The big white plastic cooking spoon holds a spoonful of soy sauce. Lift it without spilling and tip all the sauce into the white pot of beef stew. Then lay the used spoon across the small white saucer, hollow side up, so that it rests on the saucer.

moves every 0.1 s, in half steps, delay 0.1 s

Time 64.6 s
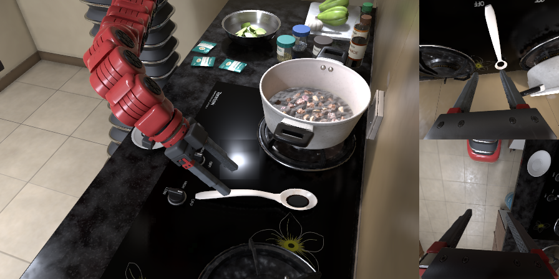C545 R383596403500600500594500466080e362533447 L506643364567573486525495597046e451592422

L488546544491474496500
L491522524495486496500
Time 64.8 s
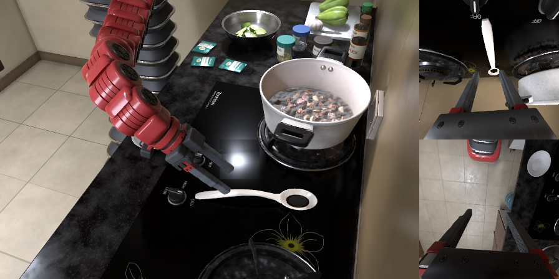C545 R383596403500600500594500466080e362533447 L505649369569572490515499599046e447599424

hold
hold
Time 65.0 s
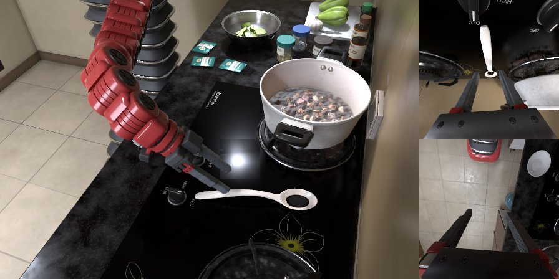C545 R383596403500600500594500466080e362533447 L504651371570571492511500599046e445602425

hold
hold
hold
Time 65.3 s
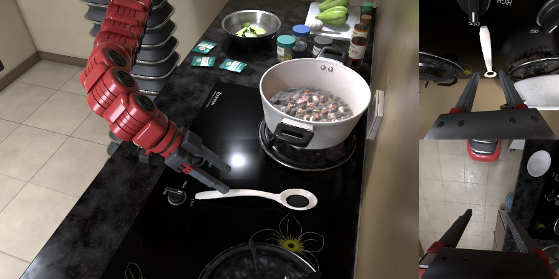C545 R383596403500600500594500466080e362533447 L504651371571570493510500599046e445602425

L498496504
L499494505
hold
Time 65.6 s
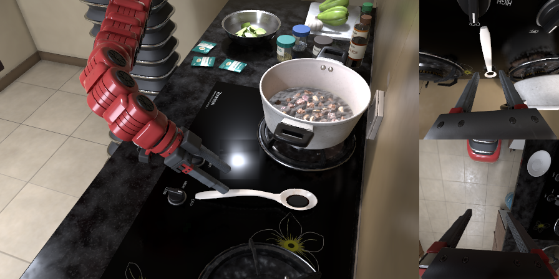C545 R383596403500600500594500466080e362533447 L504651371571570493511500599046e445602425

L498496504
hold
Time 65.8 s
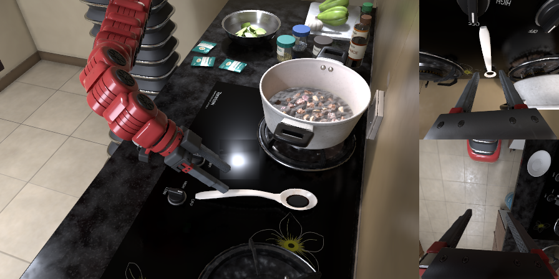C545 R383596403500600500594500466080e362533447 L504651371571570493510500599046e445602425

hold
L504502502500500500497
L510510501498500501493
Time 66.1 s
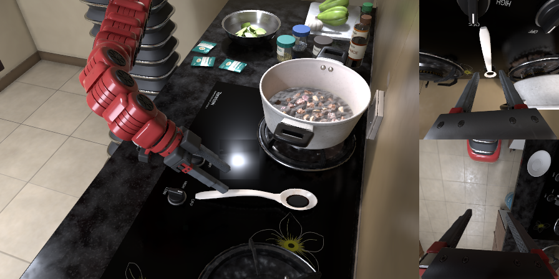C545 R383596403500600500594500466080e362533447 L504651371571570493511500599046e445602425

L521526500
L524540498498500501497
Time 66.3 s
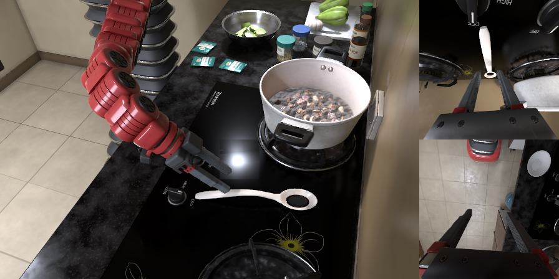C545 R383596403500600500594500466080e362533447 L505653371570571493511500599039e445602425

L525548499
L518548499498502501497
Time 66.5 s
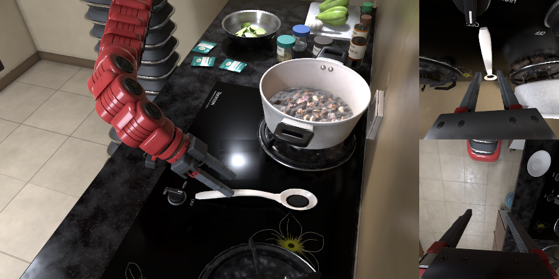C545 R383596403500600500594500466080e362533447 L507657370570571493510500599036e448603424

L509536499498502501500
L505522501e515496494
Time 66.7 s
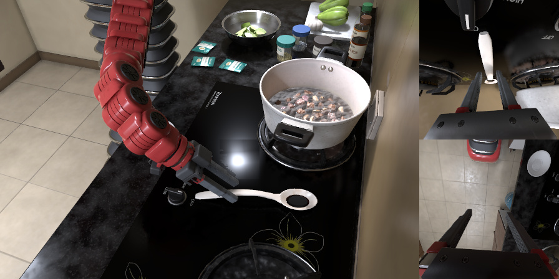C545 R383596402500600500594500466080e362533447 L509662370570571492511500599033e450604423

L501510502e511490496
L499502503e507492496
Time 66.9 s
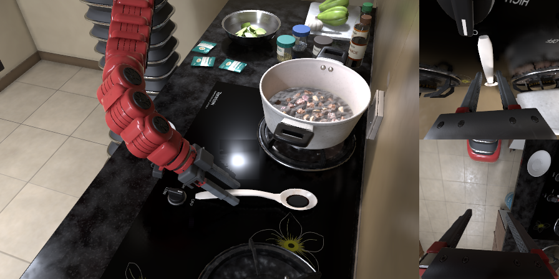C545 R383596403500600500594500466080e362533447 L509664370570571492511500599033e451604423

hold
L499496503500500500467
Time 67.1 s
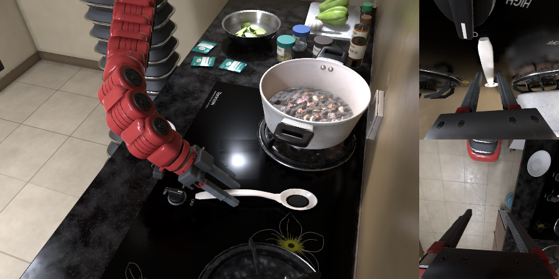C545 R383596403500600500594500466080e362533447 L509664370570571492511500599033e451604423

hold
hold
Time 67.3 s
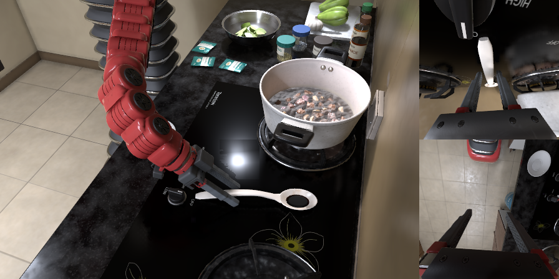C545 R383596403500600500594500466080e362533447 L509664370570571492511500599033e451604423

hold
hold
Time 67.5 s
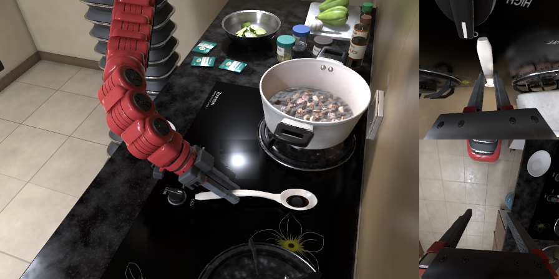C545 R383596403500600500594500466080e362533447 L510664370570571492511500599018e452603423

hold
hold
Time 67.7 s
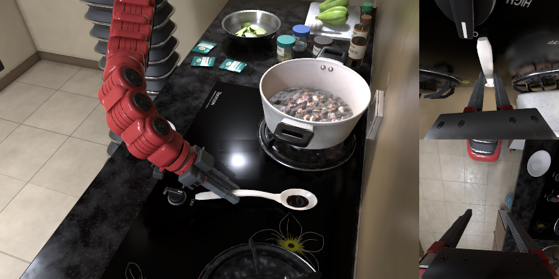C545 R383596403500600500594500466080e362533447 L510664370570571492511500599017e452603423

hold
hold
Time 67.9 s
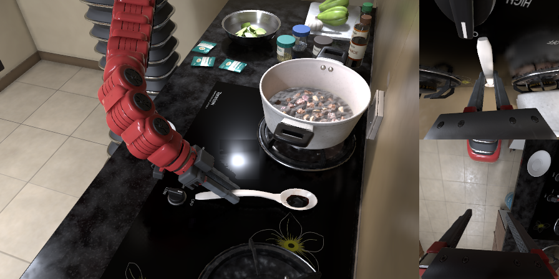C545 R383596403500600500594500466080e362533447 L510664370570571492511500599017e452603423

hold
hold
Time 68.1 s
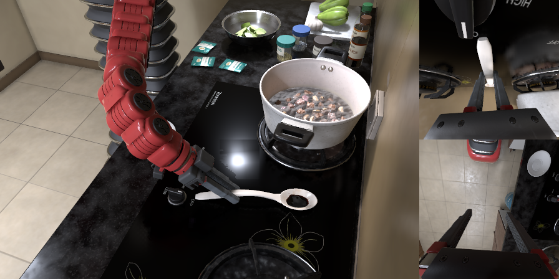C545 R383596403500600500594500466080e362533447 L510664370570571492511500599017e452603423

hold
hold
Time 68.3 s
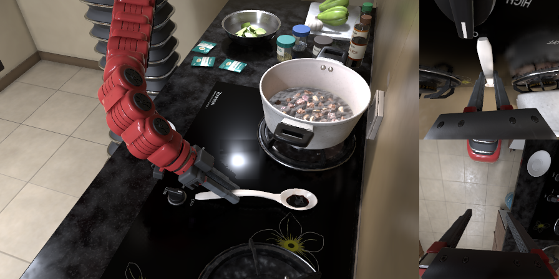C545 R383596403500600500594500466080e362533447 L510664370570571492511500599017e452603423

hold
hold
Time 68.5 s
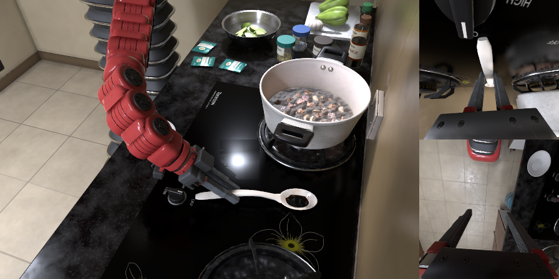C545 R383596403500600500594500466080e362533447 L510664370570571492511500599017e452603423

hold
hold
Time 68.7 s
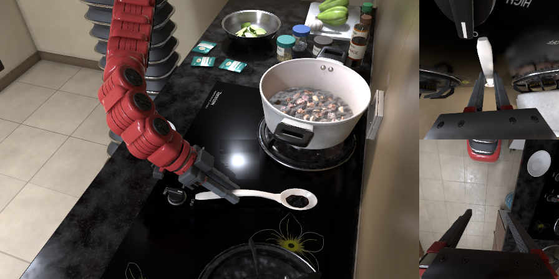C545 R383596403500600500594500466080e362533447 L510664370570571492511500599017e452603423

hold
R498496504 L498494504
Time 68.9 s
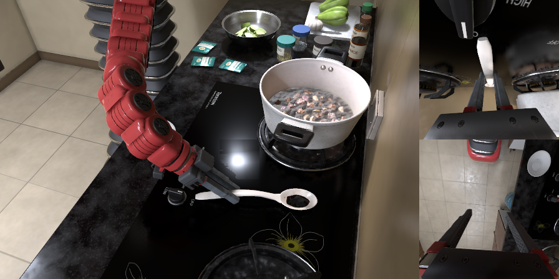C545 R383596403500600500594500466080e362533447 L510664370570571492511500599017e452603423

R498484504e501486497 L498482504e501484497
R499468503e501470497 L499464503e501468497
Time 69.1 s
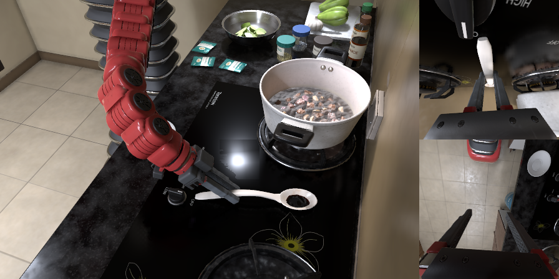C545 R383596403500600500594500466080e362533447 L509664370570571492511500599017e451603423

R500448504e503450498 L500444504e501452497
R500438504e503442498 L500436504e501444497
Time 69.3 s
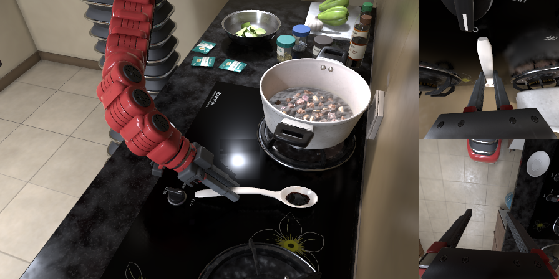C545 R383592402500600500594500466080e362532447 L510661370570571492511500599017e451602423

R499438505e502442496 L499438505e501444497
R498444504e502446496 L498444504e501444495
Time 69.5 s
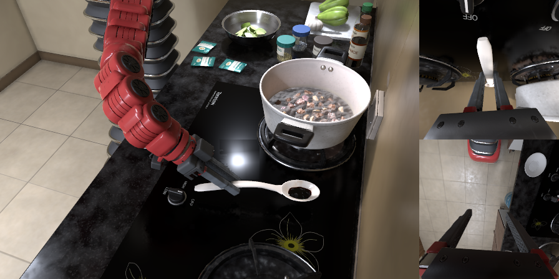C545 R383587403500600500594500466080e362527447 L510655370570571492511500599017e451597424

R498452504e502450496 L497450502e501446495
R499456503e501452497 L498452501e501450495
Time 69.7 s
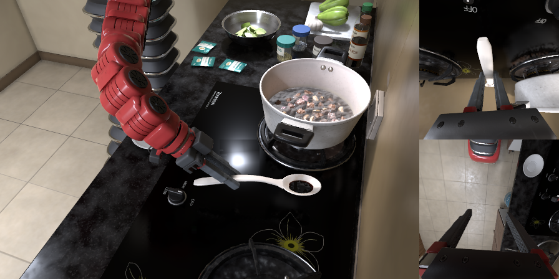C545 R383582403500600500594500466080e362522447 L510651370570571492511500599017e451593424

R499458503e501456497 L499456503e501450495
R500468504e501466497 L499468503e503456494
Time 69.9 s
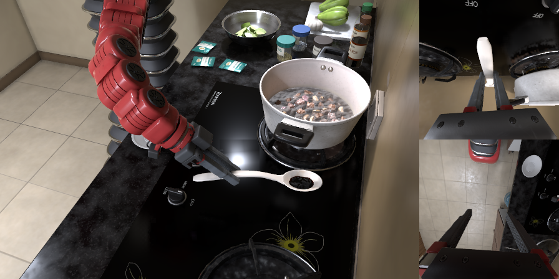C545 R383579403500600500594500466080e362518447 L510647370570571492511500599017e451589423

R498484504e499482498 L498482504
hold
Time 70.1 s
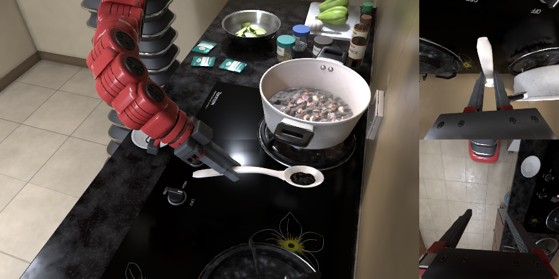C545 R383576403500600500594500466080e362514447 L510644370570571492511500599017e451585423

hold
R498496504
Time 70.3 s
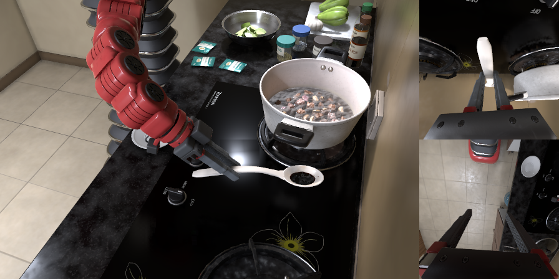C545 R383576403500600500594500466080e362514447 L509644370570571492511500599017e452583423

hold
hold
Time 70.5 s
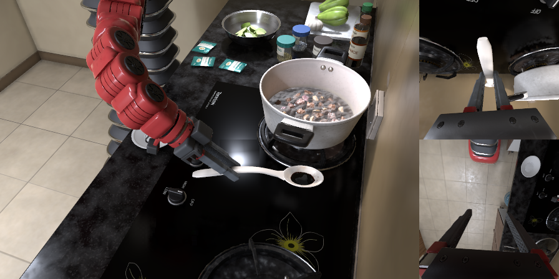C545 R383576402500600500594500466080e362514447 L509644370570571492511500599017e452584423

hold
hold
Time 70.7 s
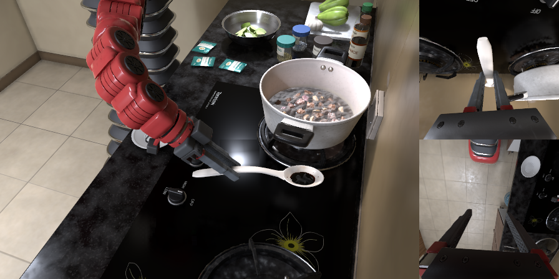C545 R383576403500600500594500466080e362514447 L509644370570571492511500599017e452584423

hold
hold
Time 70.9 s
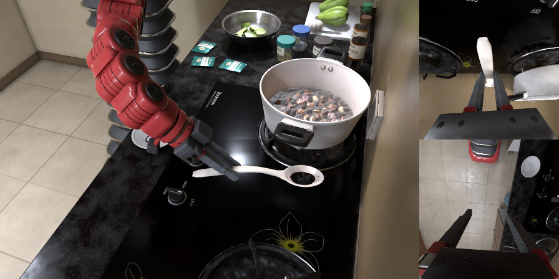C545 R383576403500600500594500466080e362514447 L509644370570571492511500599017e452584423

hold
hold
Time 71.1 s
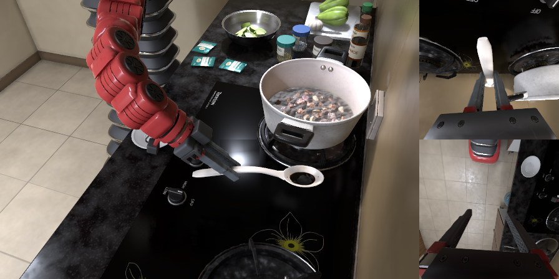C545 R383576403500600500594500466080e362514447 L509644370570571492511500599017e452584423

hold
hold
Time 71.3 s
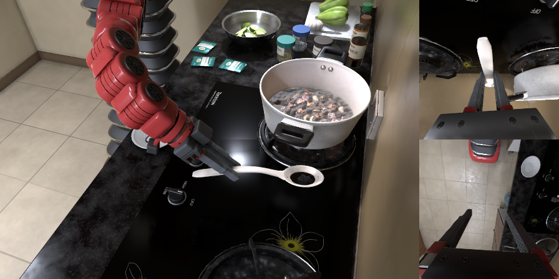C545 R383576403500600500594500466080e362514447 L509644370570571492511500599017e452584423

hold
hold
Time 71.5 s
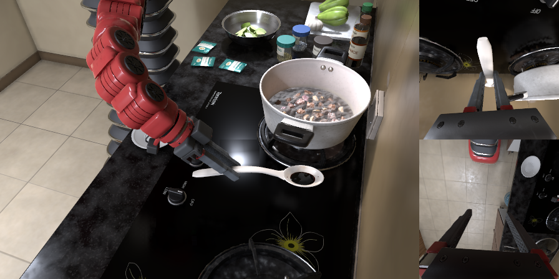C545 R383576403500600500594500466080e362514447 L509644370570571492511500599017e452584423

hold
hold
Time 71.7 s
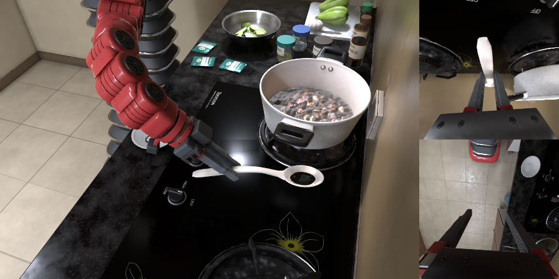C545 R383576403500600500594500466080e362514447 L509644370570571492511500599017e452584423

L496490500
L492482493
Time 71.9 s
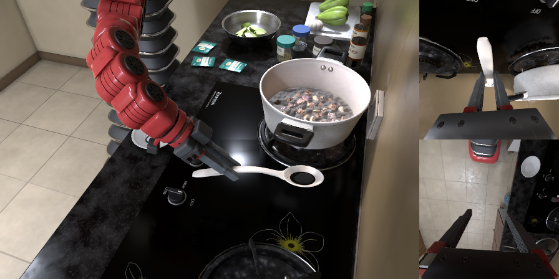C545 R383576403500600500594500466080e362514447 L509644370570571492511500599017e452584423

L484468484
L479452475
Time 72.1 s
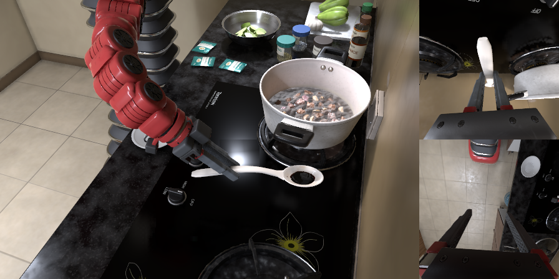C545 R383576403500600500594500466080e362514447 L509643369570571492511500599017e451583423

L473432469500502500500
L473416469
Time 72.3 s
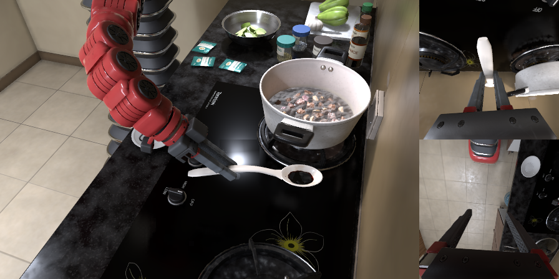C545 R383576403500600500594500466080e362514447 L507639366570571492511500599017e451579421

L480406481500504500500e495440487
L491402496500504500500
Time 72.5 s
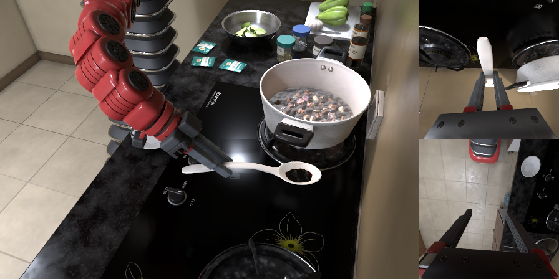C545 R383576402500600500594500466080e362514447 L505632363570571491512500599017e450574418

L501414513501506497500
L508432530501506497500
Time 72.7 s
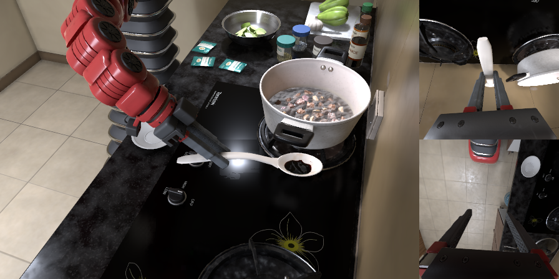C545 R383576402500600500594500466080e362514447 L504623362569571490514501599017e450570419

L515450547
L522466566502504499500
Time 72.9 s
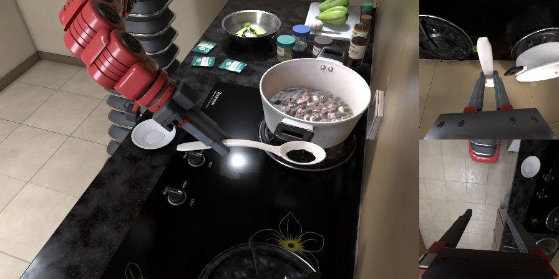C545 R383576403500600500594500466080e362514447 L504618365569571488516501599017e449570421

L533478585
L543490602502502499500
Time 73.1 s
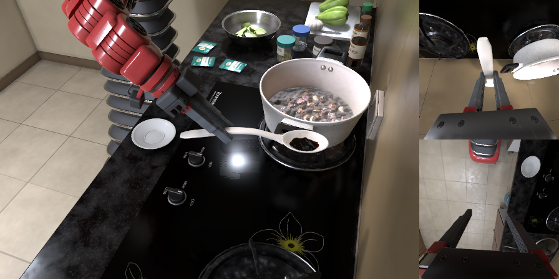C545 R383576403500600501594500466080e362514447 L506615370569571487517501598017e447572426

L552500611
L559504611
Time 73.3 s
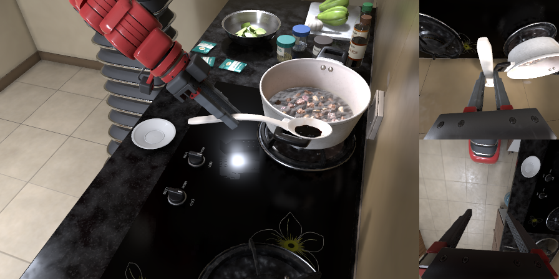C545 R383576403500600501594500466080e362514447 L510614379568572486518501598017e444576431

L565504608
L568504606
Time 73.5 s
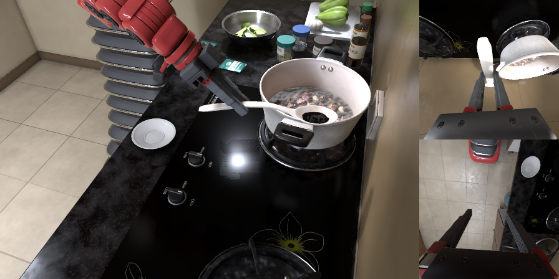C545 R383576403500600501594500466080e362514447 L516615388568572486518502598017e441579436

L568504602
L561506599e513528531
